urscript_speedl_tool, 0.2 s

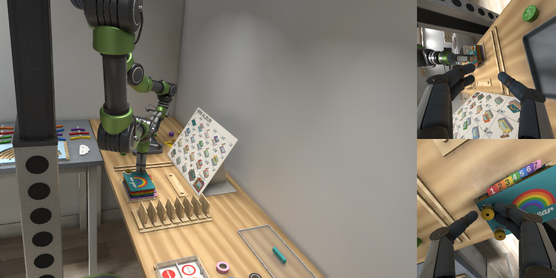R -203 757 1383, 1 100 0, 6 0 -100, 29, tips 0 -24 145, 12 22 146, -12 22 146. L -198 680 1654, -20 50 -84, 4 86 51, 40, tips 0 29 146, 12 -28 147, -12 -28 147. Base. Camera 1629, 5 39 92, 99 -12 0

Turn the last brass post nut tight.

speedl(in_tool([0.000, 0.003, 0.004, -0.02, 0.01, -1.19]), a=5) # right
rq_move(195) # right
set_thumb([0.000, 0.001, 0.005]) # right
set_index([0.000, 0.002, 0.005]) # right
set_middle([0.000, 0.003, 0.005]) # right
speedl(in_tool([0.000, 0.000, 0.000, 0.00, 0.00, 0.00]), a=5) # left
rq_move(173) # left
set_thumb([0.000, 0.000, 0.000]) # left
set_index([0.000, 0.000, 0.000]) # left
set_middle([0.000, 0.000, 0.000]) # left
set_base([0.000, 0.000, 0.00])
